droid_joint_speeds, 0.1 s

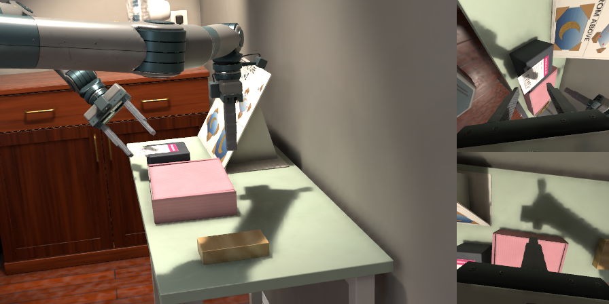R joints 83 4 -90 66 -97 87 65, 684 46 132, 0 -1 -100, -5 -100 1, 0. L joints 61 81 -99 132 29 -17 -21, 475 273 104, 53 -58 -62, 76 0 65, 74. Torso joints 738. Base. Camera 388 -1498 580, 18 94 -28, 98 -20 -5

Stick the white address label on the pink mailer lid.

[0.00, 0.00, 0.00, 0.00, 0.00, 0.00, 0.00, 1.00, 0.02, 0.00, -0.02, -0.01, 0.04, 0.02, -0.03, 0.73, 0.000, 0.000, 0.000, 0.00]
